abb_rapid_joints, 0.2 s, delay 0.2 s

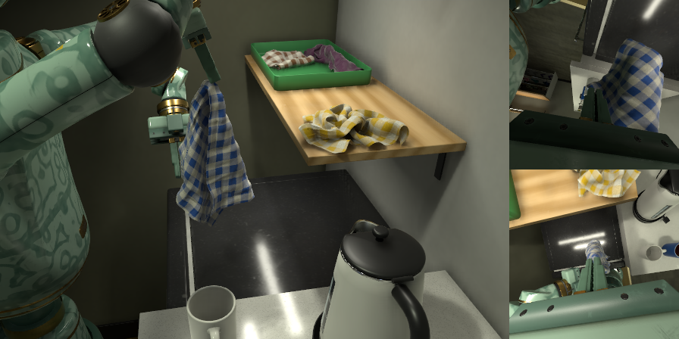R joints 120 13 -80 95 -127 125 41, 432 -3 454, 34 1 -94, -1 -100 -1, 2. L joints 105 46 -111 128 109 -38 -7, 356 36 239, 0 -68 -73, 100 0 1, 2. Torso joints 404. Base. Camera 348 -768 679, 18 86 -48, 98 -21 -1
T_ROB_R: MoveAbsJ [120.3,12.6,-80.0,95.0,-126.7,124.8,40.5], vmax, fine, tool0;
T_ROB_R: g_MoveTo 1.7;
T_ROB_L: MoveAbsJ [104.9,46.0,-111.1,127.5,109.3,-38.0,-7.4], vmax, fine, tool0;
T_ROB_L: g_MoveTo 1.9;
Set_torso [404.2];
Set_base [0.0,0.0,0.0];

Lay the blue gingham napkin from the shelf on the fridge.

T_ROB_R: MoveAbsJ [119.4,12.6,-80.3,95.4,-127.2,124.1,41.1], vmax, fine, tool0;
T_ROB_R: g_MoveTo 2.5;
T_ROB_L: MoveAbsJ [109.2,51.5,-109.9,124.9,121.3,-49.9,-13.3], vmax, fine, tool0;
T_ROB_L: g_MoveTo 4.9;
Set_base [0.2,0.0,0.0];
